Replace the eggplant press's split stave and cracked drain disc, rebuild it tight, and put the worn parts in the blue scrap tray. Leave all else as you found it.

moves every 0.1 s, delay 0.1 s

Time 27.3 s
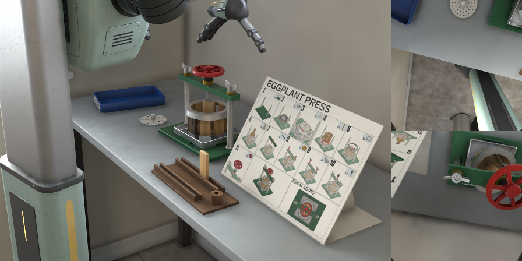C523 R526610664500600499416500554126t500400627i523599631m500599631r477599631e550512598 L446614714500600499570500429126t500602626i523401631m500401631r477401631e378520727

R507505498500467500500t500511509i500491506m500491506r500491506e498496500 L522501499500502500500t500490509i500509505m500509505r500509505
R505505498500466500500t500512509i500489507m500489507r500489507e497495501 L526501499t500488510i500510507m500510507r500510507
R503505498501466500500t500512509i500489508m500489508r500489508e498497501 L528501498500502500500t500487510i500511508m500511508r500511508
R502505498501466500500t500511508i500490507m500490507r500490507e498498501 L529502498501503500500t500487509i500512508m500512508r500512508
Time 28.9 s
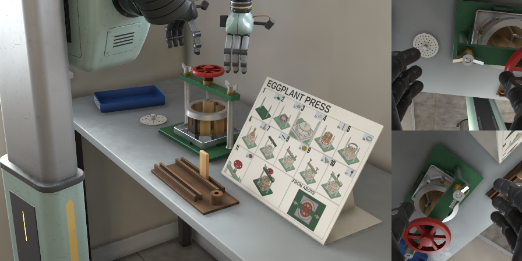C523 R531620663500600500483500401093t500439646i523549647m500549647r477549647e547508600 L492623714500600500559500419093t500561645i523451647m500451647r477451647e423518724

R499506499500467500500t500510499i500495500m500495500r500495500e502506503 L501510499500501500500t500490500i500504500m500504500r500504500
R500507499500466500500t500510500i500495500m500495500r500495500e502507503 L499507499t500490500i500504500m500504500r500504500
R500507499500467500500t500511500e504509503 L499505499t500489500
R499508499500471500500t500500501i500499500m500499500r500499500 L499504499t500500499i500501500m500501500r500501500
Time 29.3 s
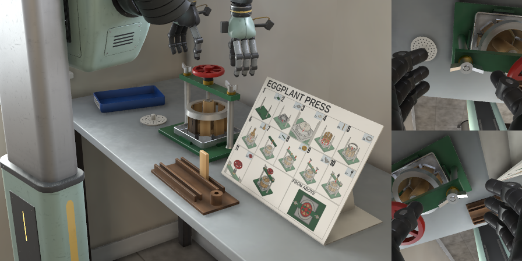C523 R531624663500600499539500408072t500451645i523541647m500541647r477541647e549512601 L493627714500600500559500419072t500549645i523459647m500459647r477459647e426521724

R499509499500476500500t500508500i500494500m500494500r500494500 L499504499t500492499i500506499m500506499r500506499
R499510499500486500500t500500499i500499500m500499500r500499500 L499503499t500500499i500501500m500501500r500501500
R499509499501495500500t500504499e505511502 Lt500496500
R500505498t500501500 Lt500496500i500500501m500500501r500500501
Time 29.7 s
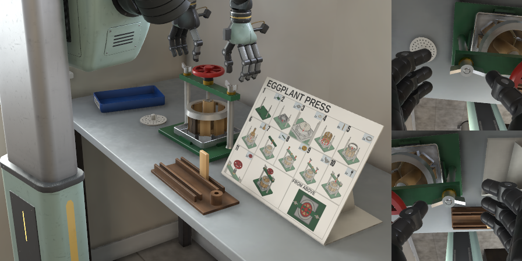C523 R531627663500600499559499419066t500455645i523538647m500538647r477538647e549513602 L493629714500600500559500419067t500546645i523461647m500461647r477461647e427522724

R500501498t500510499i500496499m500496499r500496499 Lt500486499i500506499m500506499r500506499
Rt500503500i500501500m500501500r500501500 Lt500499500i500499500m500499500r500499500
Lt500501500
Lt500503500
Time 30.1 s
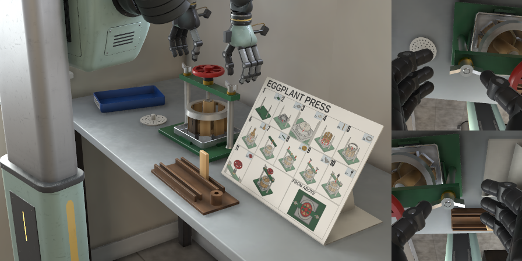C523 R531628663500600500559500419061t500460645i523538646m500538646r477538646e550515602 L493629714500600500559500419059t500539645i523463647m500463647r477463647e427522724

hold
R499499499
L499498499
hold
hold
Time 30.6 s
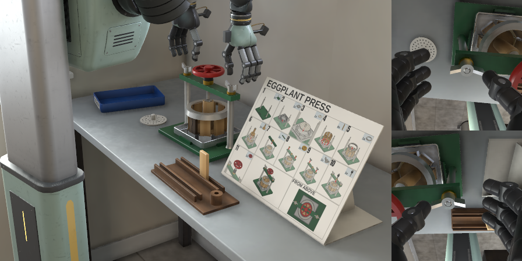C523 R531628663500600500559500419063t500459645i523539647m500539647r477539647e550515602 L493628714500600500559500419064t500541645i523460647m500460647r477460647e426522724

hold
R506500494 L491501498
R513503489e510509489 L483503497
R513508489e513517490 L478503497
R510514491e510518496 L478504498
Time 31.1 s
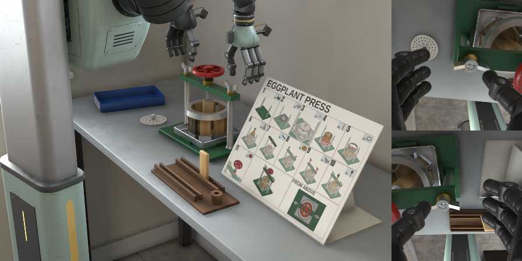C523 R533629661500600500559500419063t500459645i523539647m500539647r477539647e552516599 L489629714500600500559500419064t500541645i523460647m500460647r477460647e424522725

R505515495 L483509499
R501513498 L490514499
R499508500 L494515499
L498513499
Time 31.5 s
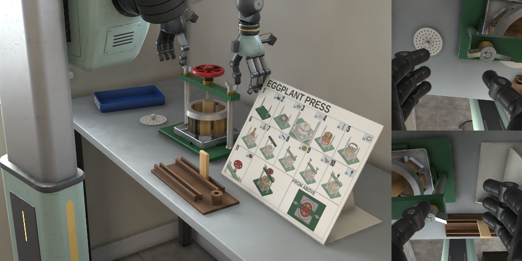C523 R536636659500600500559500419063t500459645i523539647m500539647r477539647e555523599 L482634713500600500559500419064t500541645i523460647m500460647r477460647e419525728

L499507499
hold
hold
hold
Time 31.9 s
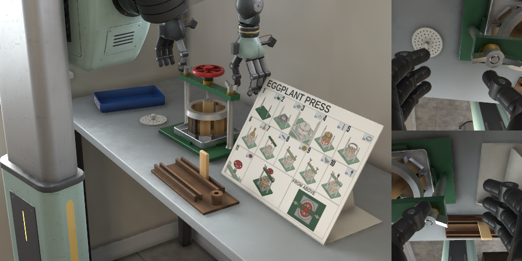C523 R536636659500600500559500419063t500459645i523539647m500539647r477539647e555523599 L482637713500600500559500419064t500541645i523460647m500460647r477460647e419526728

hold
R491500504 L509499494
R481500507 L519499490
R477499501 L523499496
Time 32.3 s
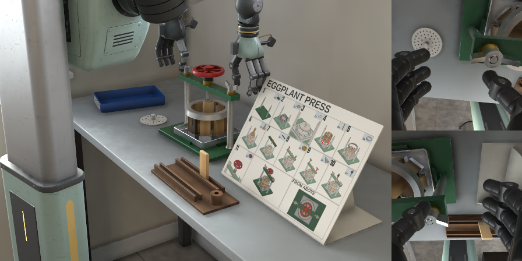C523 R535636660500600500559500419063t500459645i523539647m500539647r477540647e555523600 L483637713500600500559500419064t500541645i523460647m500460647r477460647e421526728

R478499492 L521499506
R483499483 L515498515
R491499476 L507498521
R502499475 L496499521t500500501
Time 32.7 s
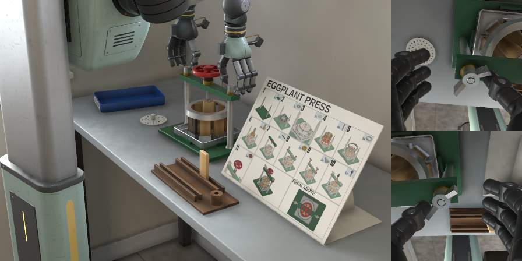C523 R526636657500600500559500419064t500458645i523539647m500539647r477540647e555522599 L492637716500600499558500419064t500542645i523460647m500460647r477460647e428527726

R512499479 L486499518
R520499488 L479499511e480507509
R523499498t500504500 L475499502
R520499510 L476500490t500496500
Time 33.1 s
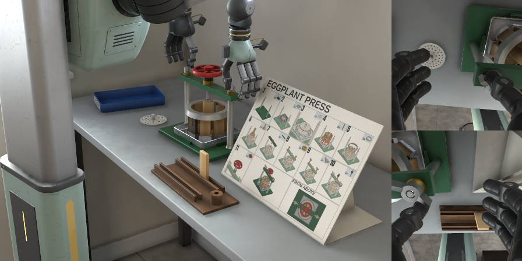C523 R530635650500600500559500419066t500455645i523539647m500539647r477539647e557522593 L488636722500600500559500419067t500545645i523460647m500460647r477460647e422528728

R516499519t500503500 L481501479t500497500
R505499523i500501500e492500520 L493500475
R495499523i500501500 L504499475
R486499519 L514500480
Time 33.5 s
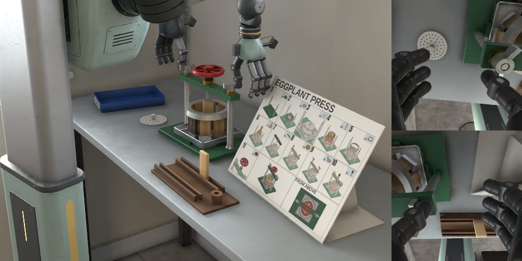C523 R536636657500600500559500419060t500462645i523539647m500539647r477540647e555522598 L482636715500600500559500419061t500538645i523460647m500460647r477460647e419528729

R478499511t500497501 L521499488t500503500
R476499499t500495501 L523499499t500505500
R477499488500500500500t500495501 L520499509
R485499480t500495500 L512498517t500505500
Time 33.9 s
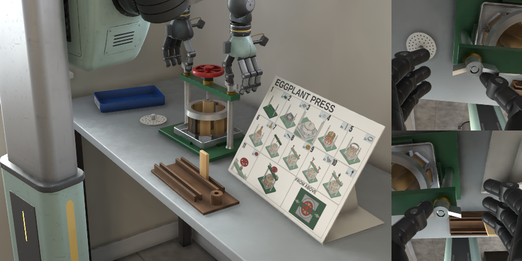C523 R529635661500600500559500419061t500461645i523540647m500539647r477540647e554523602 L489637712500600500558500419061t500539645i523460647m500460647r477460647e425529727

R495499476 L503498522t500503499
R506499478 L492498521
R515499483t500501500 L483499516
R521499493t500503500 L477499506t500497500
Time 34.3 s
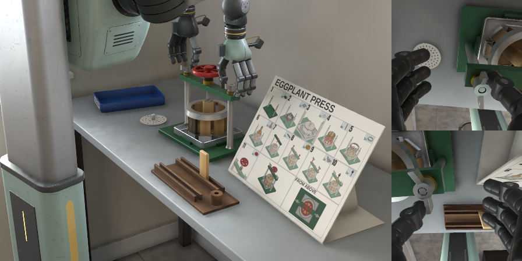C523 R528635651500600500559500419068t500454645i523540647m500539647r477540647e557522594 L490636721500600500558500419069t500546645i523460647m500460647r477460647e423529728

R523499502t500505500 L475499496t500495500
R519498514t500505500 L477501484t500494500
R511498522 L484501475t500497500
R500498524e491500522 L498499474
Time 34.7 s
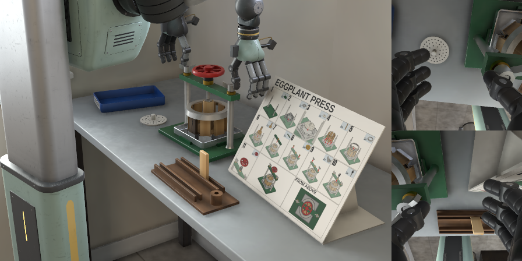C523 R536635653500600499559500419063t500459645i523540647m500539647r477540647e557523595 L482636719500600500559500420063t500541644i523460647m500460647r477460647e416529730

R491499523 L509499477
R482499515t500498500 L518500484e523498493
R476500506t500496500 L523500493t500503501
R476500494t500495500 L522499504t500504501
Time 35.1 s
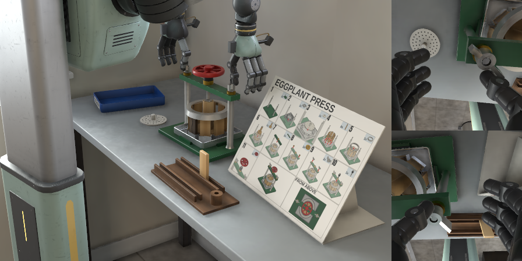C523 R533635661500600500559500419059t500462645i523540647m500539647r477540647e554522601 L485636712500600500559500419060t500538644i523460647m500460647r477460647e422528728

R480499484 L518498513t500505501
R489499477t500496500 L508498520t500504500
R499499475 L497498523
R511499480 L487499519
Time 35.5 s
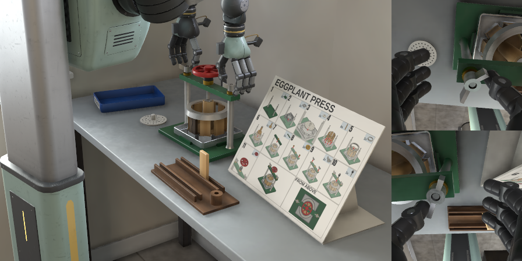C523 R526635656500600500559500419065t500457645i523540647m500539647r477540647e555522600 L493636717500600499558500419066t500543645i523460647m500460647r477460647e427529727

R519499487t500502500 L480499512t500498500
R522499498 L477499501
R521499508t500505500 L476500491t500495500
R516498518t500503500 L480501479t500497500
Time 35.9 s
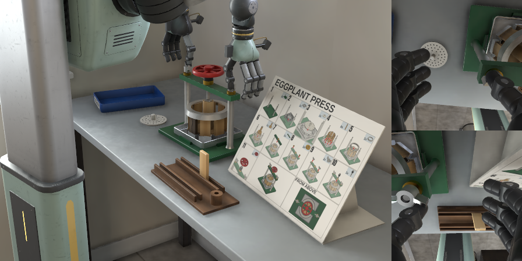C523 R534635651500600500559500419065t500457645i523540647m500540647r477540647e558522592 L485636722500600500559500420065t500542645i523460647m500460647r477460647e418528730

R507498523t500502500 L490500475t500499500
R495499523e490500523 L503499475
R486499520 L514499479
R479499511t500497500 L521499487t500503500
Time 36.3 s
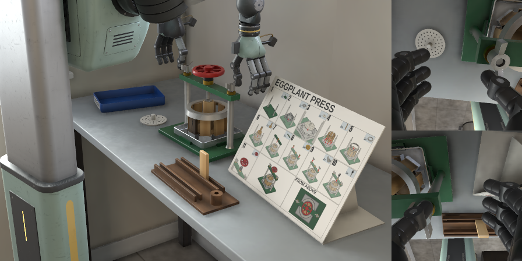C523 R535635659500600500559500419060t500462645i523540647m500540647r477540647e555522600 L483636713500600500559500419061t500538645i523460647m500460647r477460647e420529729

R476499501t500496500 L523499497
R478499489t500495500 L520499508t500504500e517499494
R483499480t500495500 L514498517t500504500
R493499476t500496500 L504498521t500503500
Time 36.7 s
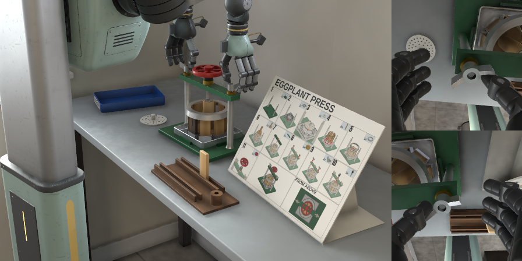C523 R528635660500600500559500419062t500460645i523540647m500540647r477540647e554522601 L491636713500600499558500419063t500541645i523460647m500460647r477460647e426528727

R504500477 L493499521
R515500483t500501500 L483499516
R521499490 L477499508t500497500
R522499501t500504500 L476500498t500496500
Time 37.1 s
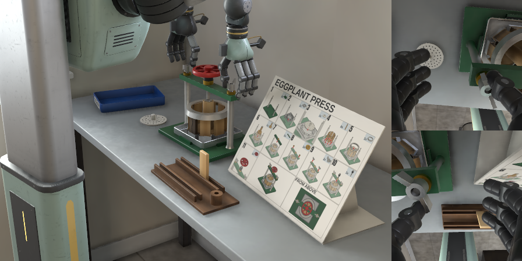C523 R529635651500600500559500419068t500454645i523540647m500540647r477540647e557522594 L490635722500600500558500419068t500546645i523460647m500460647r477460647e423528728

R520498513t500505500 L476500486t500495500
R512498521 L482501475t500497500
R501499524t500502501 L496499474
R491499522e490500523 L508500477
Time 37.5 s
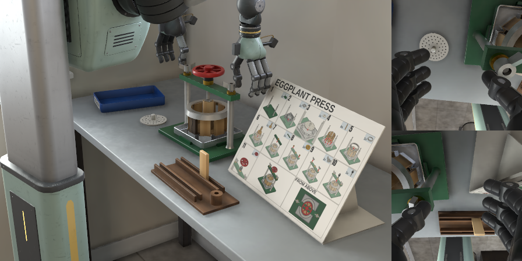C523 R536634656500600499559500419061t500461645i523540647m500540647r477540647e556523596 L481635717500600500559500419062t500539645i523460647m500460647r477460647e417528729

R483499517t500498501e490499521 L518500483t500502500
R478499507t500496500 L522499493t500504501
R476499496t500494500 L523498503
R480499485t500494500 L518498512t500505501
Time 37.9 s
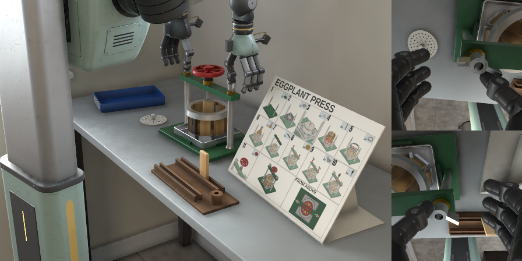C523 R530634661500600500559500419060t500462645i523540647m500540647r477540647e554522602 L489636712500600500559500419062t500539645i523460647m500460647r477460647e425528727

R486499479t500497500 L510499517t500502500
R493499485 L504499512
Rt500501500 L500499504
hold
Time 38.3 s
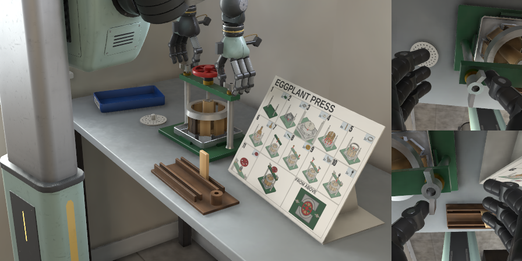C523 R525634655500600500559500419064t500458645i523540647m500540647r477540647e555522599 L493635717500600500559500419065t500542645i523460647m500460647r477460647e427529727

L499499500t500499500
hold
hold
hold
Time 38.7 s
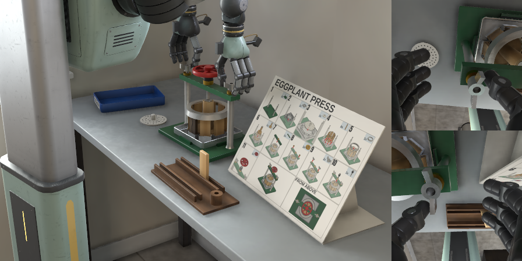C523 R525634655500600500559500419064t500458645i523540647m500540647r477540647e555522599 L493635718500600500559500419064t500542645i523460647m500460647r477460647e427529727

R499501508500501500500t500502500i500498500m500498500r500498500 L499501490500501500500t500498500i500502500m500502500r500502500
R499502517500502500500t500505500i500494500m500494500r500494500 L499502481500503500500t500495500i500506500m500506500r500506500
R500502521500502500500t500509500i500491500m500491500r500491500 L500503478500503500500t500492500i500509500m500509500r500509500
R500502519500502500500t500511500i500489500m500489500r500489500 L500502480500503500500t500489500i500511500m500511500r500511500e509498496
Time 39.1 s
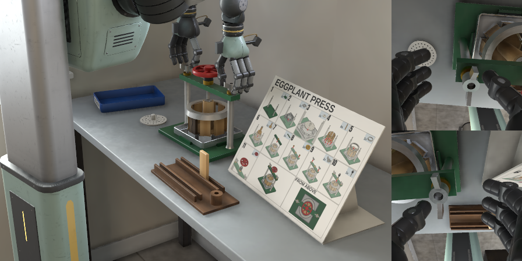C523 R525635660500600500557500418058t500461645i523537647m500536647r477536647e553523604 L493636713500600500556500417058t500539645i523463647m500463647r477463647e428529726

R499501511t500512500i500489500m500489500r500489500 L499501486t500488500i500511500m500511500r500511500
R499500502t500512500i500488500m500488500r500488500 Lt500488500i500511500m500511500r500511500
Rt500513500i500488500m500488500r500488500 Lt500487500i500512500m500512500r500512500
Rt500513500i500488500m500488500r500488500 Lt500487500i500512500m500512500r500512500
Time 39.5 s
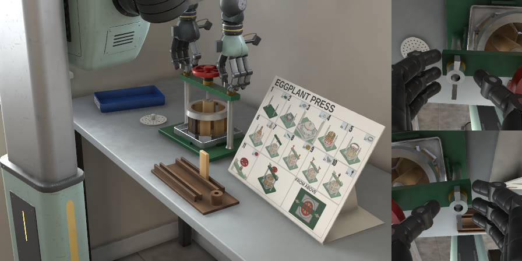C523 R525636664500600500556500417031t500474645i523523647m500523647r477523647e552524606 L493637709500600500555500416033t500527646i523476647m500476647r477476647e430528725

Rt500503499i500499499m500498499r500498499 Lt500496499i500502499m500502499r500502499
Rt500508497i500497498m500496498r500497498 Lt500493497i500503498m500504498r500503498
Rt500514493i500494497m500492496r500494497 Lt500489495i500505498m500507497r500505498
Rt500519491i500491497m500488496r500491497 L500499499
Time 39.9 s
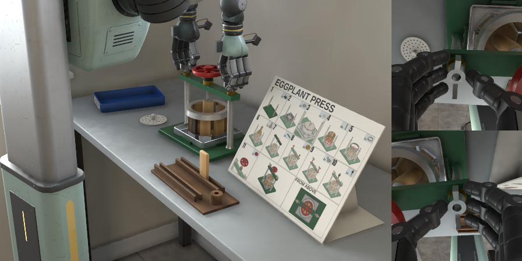C523 R525636664500600500556500417020t500481645i523517646m500518647r477516646e552524606 L493637709500600500555500416020t500519645i523483646m500481647r477483646e430528725

Rt500516493 Lm500508498
Ri500494498m500485495r500494498 Lt500491497i500503499m500510497r500503499
Rt500515494m500484495 Lt500489496i500503499m500511497r500504499
Li500503499m500512497
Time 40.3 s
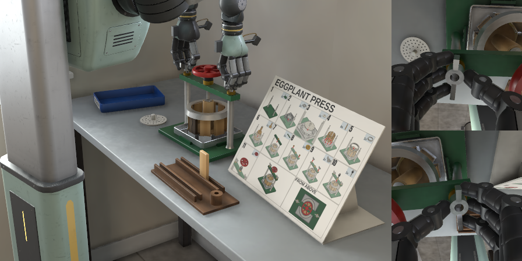C523 R525636664500600500556500417016t500485643i523512644m500518646r477511644e552524606 L493637708500600500555500416017t500516644i523488645m500481647r477488645e430528725

Rm500485495 Lt500488496i500504499m500512496r500504499
Lm500513496
Lt500487495i500504499r500504499
R501499499 Lt500486494r500505498
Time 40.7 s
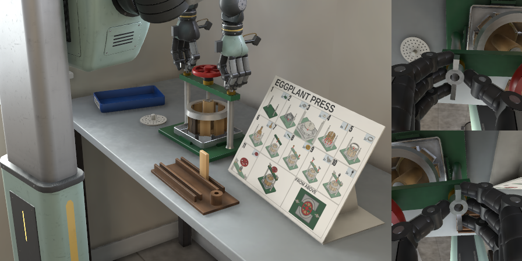C523 R525636664500600500556500417016t500484643i523512644m500518647r477510644e552524606 L493637709500600500555500416016t500516644i523489645m500482647r477488645e430528725

Li500505498m500514495
Lt500485494
Lr500505498
Lr500506498
R500497499 L500497499t500483493i500506498m500515495
R500492499 L500492499
R500487499i500493498m500485495 L499487499t500482492i500507497m500516494r500507497
